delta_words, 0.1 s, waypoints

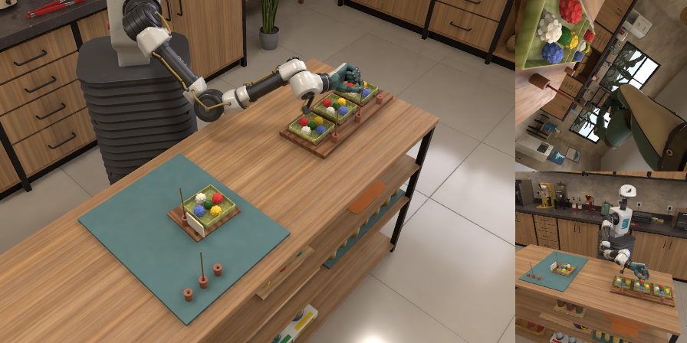R 348 926 1320, 97 14 -19, 19 2 98, 0, tips 18 37 107, 19 51 108, 7 45 65, -10 42 57, -22 41 52. Base. Camera 1095, 0 71 71, 100 0 0

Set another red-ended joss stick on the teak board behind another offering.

R left 1 down 8 open 1t501504499i501496498m500500500r501499501l501500500 B500500500
